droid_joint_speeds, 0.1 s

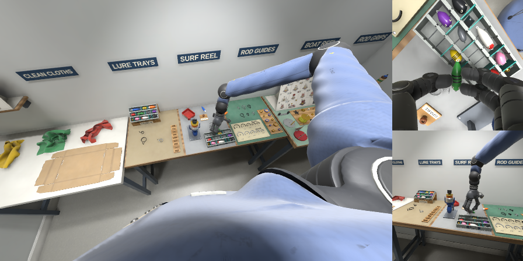R joints 84 48 -122 103 -55 -12 11, 657 -337 71, 0 0 -100, -66 75 1, 12, tips 0 -20 159, 15 15 160, -15 15 160. Torso joints 916. Head -15 56. Camera 126 -26 937, 53 -14 -83, -26 -97 0

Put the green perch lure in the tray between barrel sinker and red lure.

[0.05, 0.00, -0.18, 0.19, 0.10, -0.07, -1.25, 1.00, 0.000, 0.000, 0.000, 0.000, 0.000, 0.000, 0.000, 0.000, 0.000, 0.005, 0.00, 0.00]
